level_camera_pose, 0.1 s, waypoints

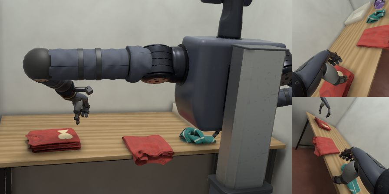R 298 487 1437, -30 94 16, -83 -34 44, 70, tips 15 4 124, 21 89 125, 4 89 125, -12 90 121, -27 87 110. L -234 456 1383, 5 98 17, -30 18 -94, 49, tips 15 -15 125, 21 -79 126, 4 -79 126, -13 -80 122, -28 -82 109. Base. Camera 610, 2 24 97, 100 -7 0
R575622609470594516417466544070t500500500i500500500m500500500r500500500l500500500 L442614596505598517470518406049t500500500i500500500m500500500r500500500l500500500 B500500500

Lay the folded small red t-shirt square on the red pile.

R574622609470594516417466543070t500500501l499504499 L442614596505599517471517406050
